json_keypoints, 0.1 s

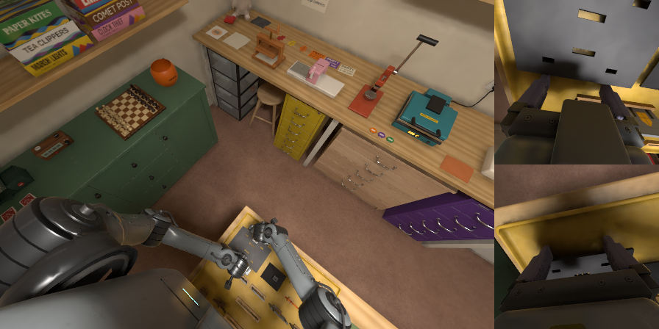R 284 21 31, 0 0 -100, 0 -100 0, 94. L 126 21 30, 0 0 -100, -1 -100 0, 94. Base. Head 39 66. Camera 206 37 1054, 32 26 -91, 63 -78 0
{"right": {"points": [283.5, 20.5, 150.9, 284.0, 77.6, 30.9, 283.5, -36.4, 30.8]}, "left": {"points": [126.3, 21.2, 150.1, 125.5, -35.6, 30.1, 126.1, 77.9, 30.0]}, "base": [0.0, 0.0, 0.000], "head": [0.676, 1.151]}

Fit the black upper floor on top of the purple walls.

{"right": {"points": [279.3, 20.7, 155.9, 279.4, 77.8, 35.9, 279.1, -36.2, 35.8]}, "left": {"points": [130.9, 21.5, 155.6, 130.5, -35.5, 35.7, 131.2, 78.0, 35.4]}, "base": [0.0, -0.1, 0.000]}
